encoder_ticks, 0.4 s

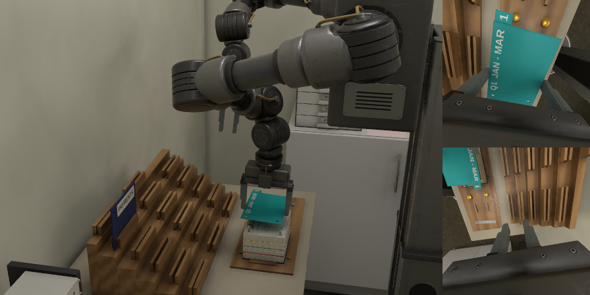R joints 94 34 -112 127 -67 -14 -97, 420 -197 263, 9 10 -99, 99 13 10, 28. L joints 73 -11 -121 110 -70 -27 120, 279 -10 122, 4 -2 -100, -100 2 -4, 104. Torso joints 922. Base. Camera 101 1290 830, 21 -90 -38, -98 -22 0
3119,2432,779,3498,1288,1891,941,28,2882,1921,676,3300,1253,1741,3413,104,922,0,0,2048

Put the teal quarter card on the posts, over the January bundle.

3114,2433,768,3527,1279,1838,934,28,2866,1916,677,3285,1251,1756,3428,94,922,0,0,2048
